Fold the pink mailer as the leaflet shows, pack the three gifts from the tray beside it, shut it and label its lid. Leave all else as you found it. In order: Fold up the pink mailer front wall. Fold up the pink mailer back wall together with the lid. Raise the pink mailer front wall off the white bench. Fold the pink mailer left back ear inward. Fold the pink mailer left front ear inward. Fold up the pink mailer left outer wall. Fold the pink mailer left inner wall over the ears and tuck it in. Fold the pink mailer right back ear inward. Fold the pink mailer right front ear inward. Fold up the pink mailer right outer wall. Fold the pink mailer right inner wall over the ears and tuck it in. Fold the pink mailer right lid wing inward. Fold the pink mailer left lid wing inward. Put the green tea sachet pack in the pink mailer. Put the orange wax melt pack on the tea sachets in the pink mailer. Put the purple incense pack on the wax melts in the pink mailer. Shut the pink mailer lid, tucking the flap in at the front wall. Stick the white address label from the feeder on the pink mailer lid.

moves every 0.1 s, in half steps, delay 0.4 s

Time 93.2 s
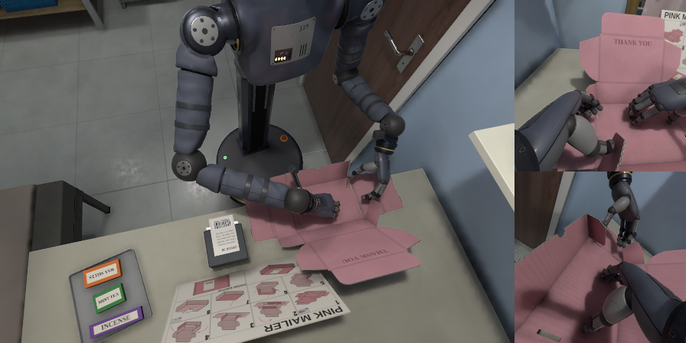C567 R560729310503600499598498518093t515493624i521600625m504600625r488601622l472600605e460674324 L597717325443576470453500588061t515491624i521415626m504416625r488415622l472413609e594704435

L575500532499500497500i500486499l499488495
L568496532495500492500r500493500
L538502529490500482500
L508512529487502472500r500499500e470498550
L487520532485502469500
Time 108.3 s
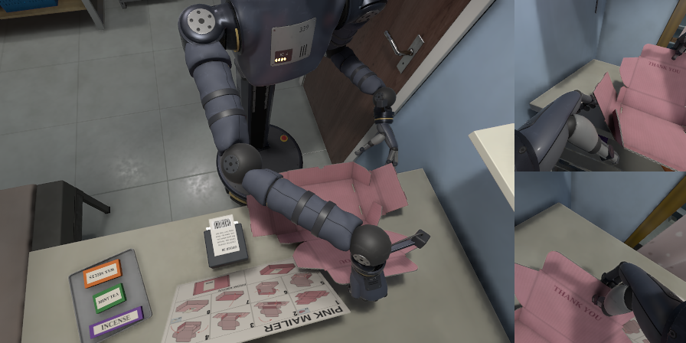C567 R573679256513595528527524407000t517540624i524553625m504551624r487548622l473550609e496644312 L606712347454569444430511570096t515510624i521398625m504397626r487396622l473400605e583697465

R494486525 L466488494504498464500t500501500i500498500m500498500r500498500l499496498e493500500
R496488521 L474500495492498469500e486492517
R498490518 L482510498480500473500t500502499i501498499m500498500r500498500l499496498e480482535
R498490518 L486518500473500475500e472478539
R496492517t501529486r502494497l501498499 L486518500471500479500t500499501i501499500m500501500r500502500l499500500e451482528
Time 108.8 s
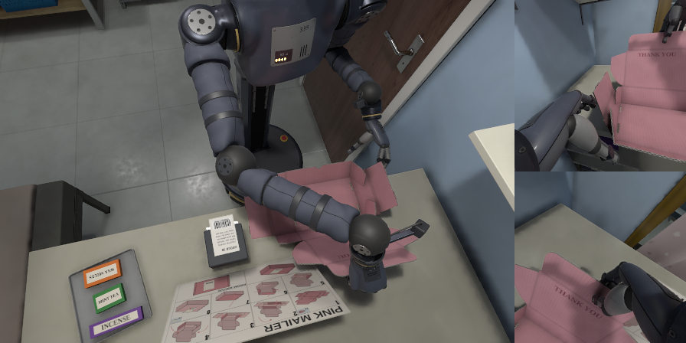C567 R572676260513595528527524407000t517539624i524552625m504551624r487549622l473550609e492646311 L598708346476582448434525571096t515510624i521396625m504397626r487396622l473401605e581697464

R496492517 L486516496476498478500l500501500
R495492516 L490512494482494476500t500496501i500501500m500503500r500503500l500502501
R495494516 L494506491484494480500t500495502i500502501m500499500r500503500
R496494517 L495504492488496485500t500489502i500506501m500502500r500504500l500503502
R499494521 L499502494491500492500t500482502i500509502m500504500
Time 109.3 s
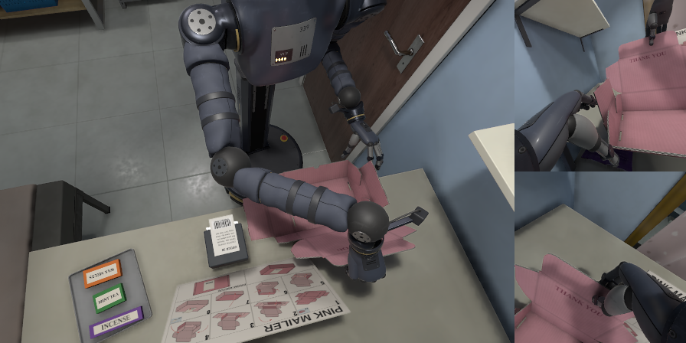C567 R571673265513595528527524407000t516539624i524552625m504550624r487549622l474550609e490647311 L594711344497573431443555561096t515510624i521396625m504395626r487396622l472397603e569693471

R498494522i496484492m500494497r502493496l501500500 L500500496493502496500t501473502i500513503m500508501r500503500l501503502
R496494521 L500498496494502498500t501470500i500514503m500508501
R494494520i498485493l499500500 L500496493494500498500t501480499
R494494520i502488495m501493497r500495497l499501500 L498498492494500498500t501493498i500505499m500503499r500503500l500502501
R497494519 L499498494495502497500t502483492i500521495m500520497r500510500l500507503
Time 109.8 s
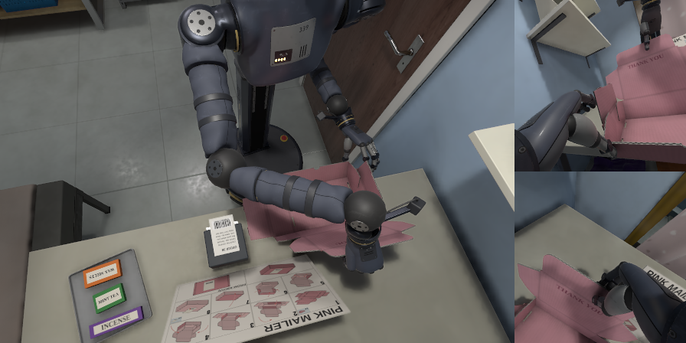C567 R570671270513595528527524407000t516539624i522552624m504550624r488549622l474549609e487648311 L593712342507565424449568553073t515491627i520406627m504401626r488400622l472401605e555692468

Lt501487494i500518495m500518498r500517500l500515503
R501500506t502529486i500486494r502494497 L501500498t500496497i501509497m500511499r500518500l500518502
Lt500502500i501504499m500505500r500518500l500517500
Lt500505502i501501501
Ri502488495r501495497 Lt500505502
